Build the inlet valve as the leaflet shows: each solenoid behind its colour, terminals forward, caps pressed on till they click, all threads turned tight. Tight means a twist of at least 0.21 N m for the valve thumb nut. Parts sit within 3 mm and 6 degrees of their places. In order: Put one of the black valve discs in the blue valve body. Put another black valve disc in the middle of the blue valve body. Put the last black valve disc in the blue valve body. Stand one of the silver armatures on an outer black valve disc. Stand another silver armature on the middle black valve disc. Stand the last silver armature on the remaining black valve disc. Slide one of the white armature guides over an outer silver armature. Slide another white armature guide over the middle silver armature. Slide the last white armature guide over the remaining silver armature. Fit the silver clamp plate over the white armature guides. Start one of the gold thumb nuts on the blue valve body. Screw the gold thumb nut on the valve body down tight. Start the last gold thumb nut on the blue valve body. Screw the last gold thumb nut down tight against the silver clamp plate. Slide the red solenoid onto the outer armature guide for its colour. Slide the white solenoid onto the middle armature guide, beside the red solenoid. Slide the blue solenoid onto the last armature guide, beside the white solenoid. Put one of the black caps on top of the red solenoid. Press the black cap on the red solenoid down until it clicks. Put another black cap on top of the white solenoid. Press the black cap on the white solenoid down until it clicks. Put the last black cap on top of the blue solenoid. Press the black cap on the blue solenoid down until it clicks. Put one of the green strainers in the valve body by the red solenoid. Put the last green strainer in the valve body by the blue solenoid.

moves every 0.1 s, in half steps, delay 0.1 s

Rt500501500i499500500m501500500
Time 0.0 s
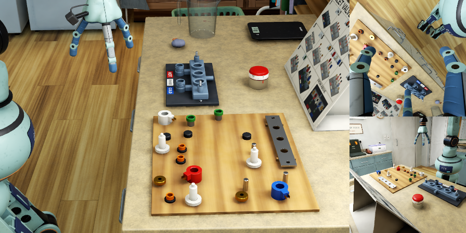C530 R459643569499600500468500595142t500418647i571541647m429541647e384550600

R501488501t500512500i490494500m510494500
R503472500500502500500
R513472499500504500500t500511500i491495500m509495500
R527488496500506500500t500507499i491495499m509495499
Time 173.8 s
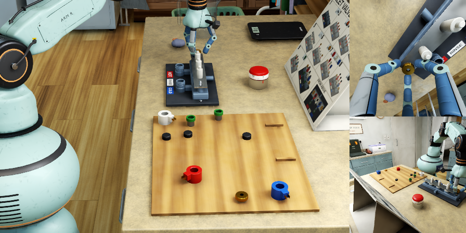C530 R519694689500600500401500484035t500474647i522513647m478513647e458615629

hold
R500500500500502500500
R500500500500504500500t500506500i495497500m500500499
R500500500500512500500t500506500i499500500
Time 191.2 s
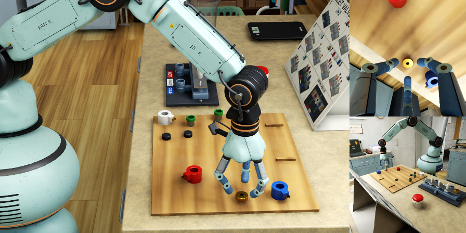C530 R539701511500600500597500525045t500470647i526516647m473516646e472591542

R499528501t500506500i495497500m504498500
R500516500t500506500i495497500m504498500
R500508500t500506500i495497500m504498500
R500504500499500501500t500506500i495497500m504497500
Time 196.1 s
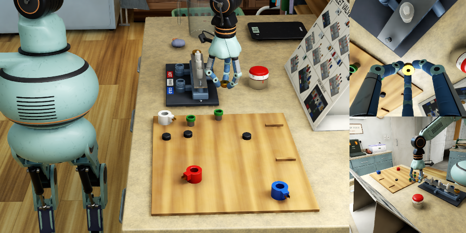C530 R537694631500600500597501525023t500482647i517510647m481511646e468588662

R476474504500502500500
R463456509500506500500
R452446511500508500500
R448442513500510500500t500510496i487492493m511493495
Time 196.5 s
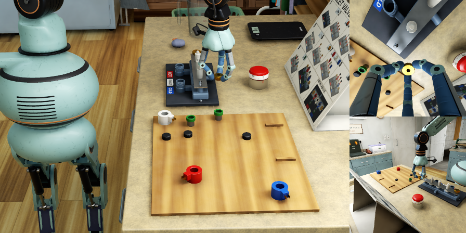C530 R531687632500600500597500522023t500482647i517510647m481511646e464582664

R451448513501510501500t500511495i485491492m513492494
R460466509501506501500t500513494i484490490m514491492
R472488506500504500500i483489490m515490492
R483520503i484489491m515491492
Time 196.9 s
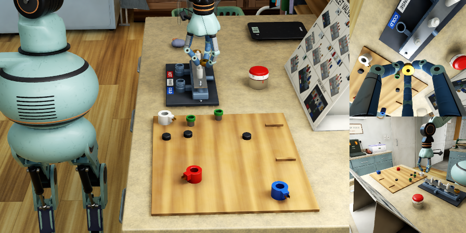C530 R521678634501600500599499517023t500482647i516510646m481510646e454572668

R493544501500502503500
R499546501
R500534500
R500516500
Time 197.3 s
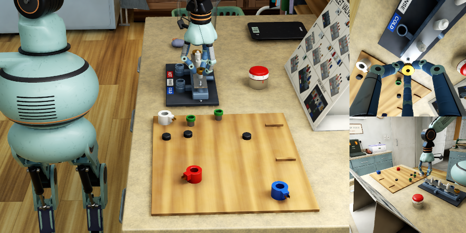C530 R520686635499600500599501515023t500482647i516510646m481510646e455573667

hold
R500500500
hold
hold
R500500500
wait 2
R499510501
R497520503
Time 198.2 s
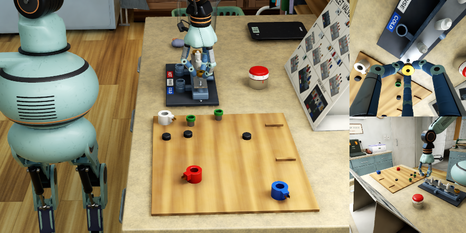C530 R520687635499600500599501515023t500482647i516510646m481510646e456574667

R497524503
R499522501
R500518500500500497500
R500514500
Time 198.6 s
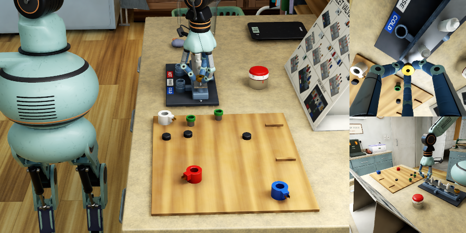C530 R519692635499600500599501515023t500482647i516510646m481510646e458575666

hold
R500502500
Ri485488491m516492492
Rt500512494i487489492m514493493
R500502500500506500500t500513494i485488491m516492492
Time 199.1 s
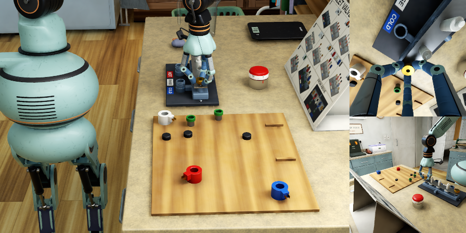C530 R519693635501600500599500515023t500482647i516509646m481510646e458576666

R500502500500546500500
R500502500501590501500
R500502500503610500500i484490491
R500502500501612499500
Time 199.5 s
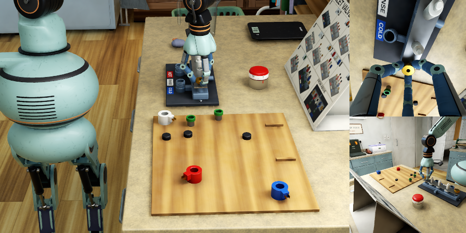C530 R519693635500600500596500471023t500482646i517508646m482511646e458576666

R500502500500614500500
R500502500500616500500m513490493
R499502499501614499500
R499502499501612499500
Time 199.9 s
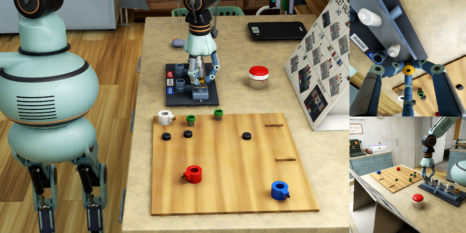C530 R519693635500600500540500408023t500482646i518508646m483511646e458576666

R499502499501610501500
R497502500501612501500i482492491m512489493
R497502500500614500500
R496502499500614500500
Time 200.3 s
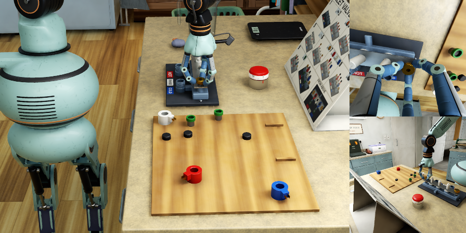C530 R520693635500600500458500409023t500482647i518508646m483511645e458576666

R496502499503614500500
R496502501503612500500
R496502501501612501500
R496502501501604501500
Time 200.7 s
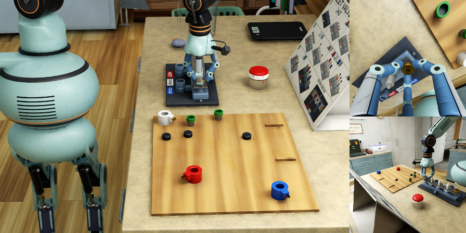C530 R520693635501600500404501472023t500481647i518508646m482510645e458576666

R496502501500566500500
R496502501499522501500
hold
R497502503501500501500
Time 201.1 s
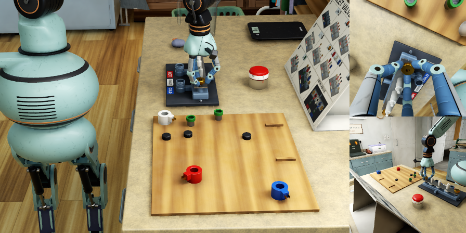C530 R520693635501600499401501512023t500481647i517508646m482509645e458576666

hold
hold
Rt500511495i487494494m510494495
R497502503500494500500t500504499i495498499m503498499
R497502503500482500500t500499500i501500500m499500500
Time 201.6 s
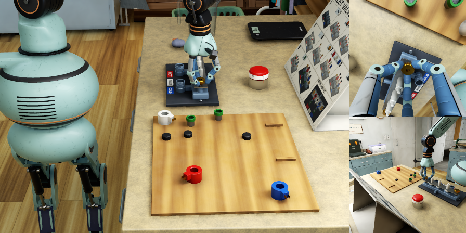C530 R520693635501600500401501512023t500481647i517508646m482509645e458576666

R497502503500466503500t500497500i503502500m497502500
R497500503500434503500t500496500i504502500m496503500
R499496501500404500500t500497499
R500494500499394499500m500501500
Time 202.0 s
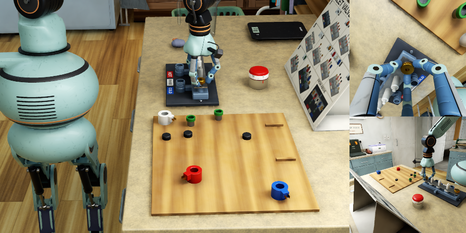C530 R519694635500600500401500484030t500477647i520510647m480510646e458576666

R500494500500394500500t500498499
R500494500500394500500t500499500i500501500m501500501
R501496499500392500500
R500498500497392500500
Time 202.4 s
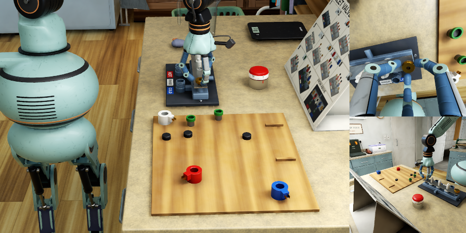C530 R519692635500600500444500417033t500475646i522511647m479511646e458576666

R500498500497394500500i500501500m499501500
R500498500500392500500
R500500500500392500500
R500502500500392500500
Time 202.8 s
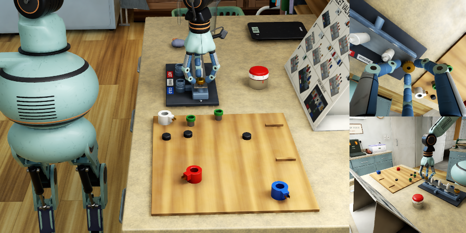C530 R519692635500600500522500402034t500474647i522512647m478512647e458575667

R500502500499392501500
R500504500499392501500
R500504500500392500500
R501504499500392500500
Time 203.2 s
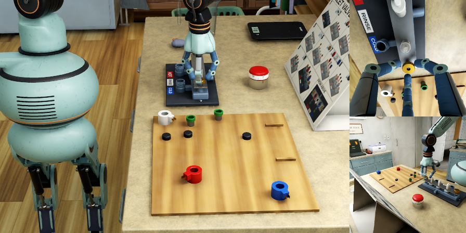C530 R519692635500600500586500449034t500474647i522512647m478512646e458576666

R500504500499400499500
R500502500499436499500
hold
hold
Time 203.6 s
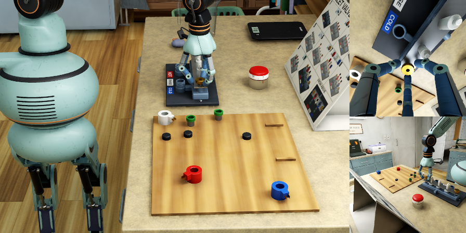C530 R519693635501600500599499515034t500474647i522512647m478512646e458576666

hold
hold
Rt500505500i495497500m504498500
hold
Rt500505500i495497500m504498500
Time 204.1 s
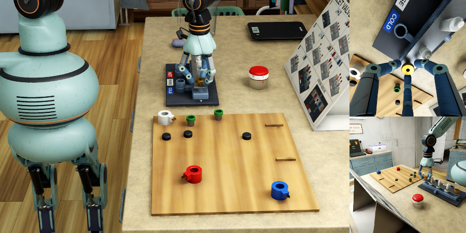C530 R519693635501600500599499516031t500477647i520511647m479512647e458576666

R500500500500504500500t500505500i494497500m500501500
R500500500500512500500t500505500i499500499
R500502500501526501500t500503499i495498498m504498499
R500502500501560501500t500506497i490495495m510494496
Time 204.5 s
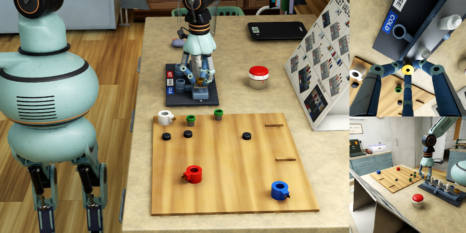C530 R519693635501600500600499509026t500481647i518510648m479512647e458576666

R501500499500592500500t500508495i486492493m514491493
R500500500500604500500t500509495i485493492m513491493
R500500500500608500500t500510495i483493491m513490493
R499500499501608499500t500511495i481493491m514489492
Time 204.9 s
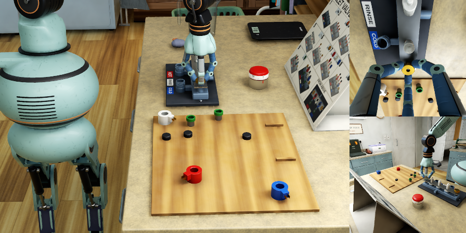C530 R519693635500600500583500445023t500482646i518508647m482511646e458576666

R499498499501610499500m515489492
R497498500501608501500i480493491
R497500500501608501500i480493490
R497500500500608500500
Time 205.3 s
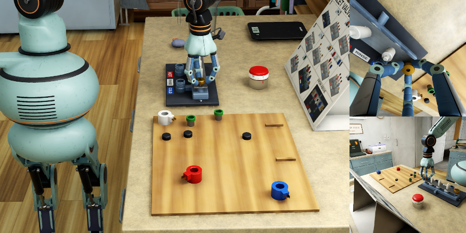C530 R520693635500600500515500401023t500482646i518508647m483511646e458576666

R496498499501610499500
R496498499501612499500
R496500501501610501500
R496500501501608501500
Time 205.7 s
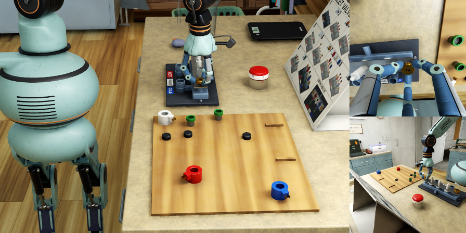C530 R520693635501600500437500423023t500481646i518508647m483510646e458576666

R496498501501608501500t500512494i480495490m513490492
R496498501500608500500
R496500501500602500500
R497498503501564499500
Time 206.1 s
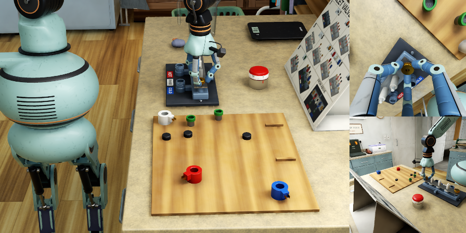C530 R520693635500600499400500493023t500481646i517508646m482509646e458576666

R497498503
R497498503501504501500
hold
hold
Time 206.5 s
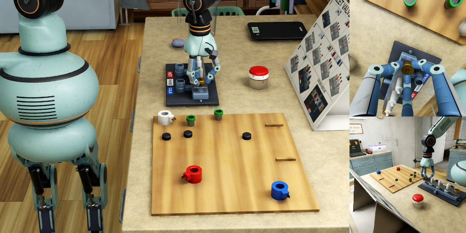C530 R519693635500600500401500512023t500481646i517508646m482509646e458576666

R497498503500498500500t500510496i486496494m511494495
R497498503500494500500t500503499i495499499m504498499
R497498503500482500500t500499500i501501500m499500500
R497498503500466500500t500497500i503502500m497502500
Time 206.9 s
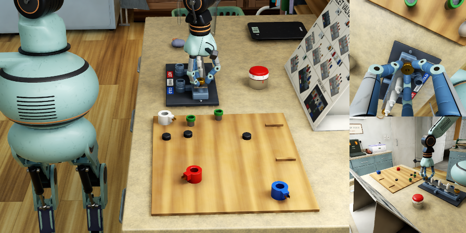C530 R519693635500600500400500509024t500480647i517509647m481509646e458576666

R499498504500434500500t500496499i503502499m497502499
R500496503499406501500
R500494500499394501500m499501500
R500494500500394500500
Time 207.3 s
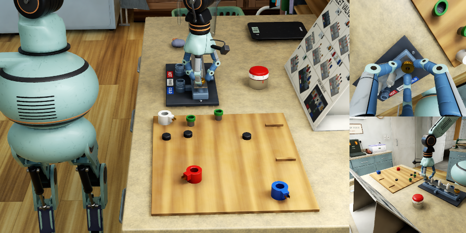C530 R519693635500600500410500456032t500476646i520511646m478511645e458576666

R500496500500392500500
R500498500500392500500
R500498500500390500500
R500500500499392499500
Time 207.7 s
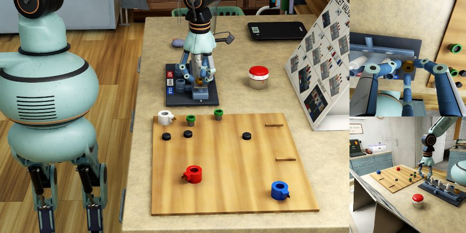C530 R519692635500600500471500404032t500475646i521511646m478511646e458576666

R500500500499392499500i501501500
R500500500499392501500
R500502500499390501500
R500504500500392500500t500500501m500501501
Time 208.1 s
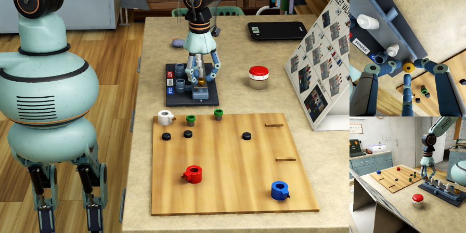C530 R519692635500600500551500414033t500475646i521512646m478511646e458575666

R500504500500394500500t500499501
R500504500500392500500
R500504500499390501500
R500504500497400500500
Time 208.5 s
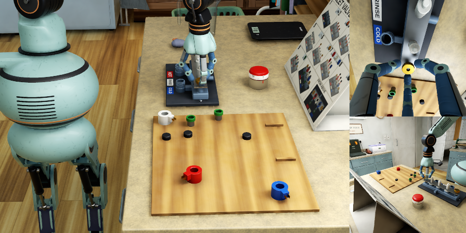C530 R519693635500600500598500478034t500475647i522512646m478512647e458576666

R500504500500438500500
R500500500500480500500
hold
R500500500500500500500
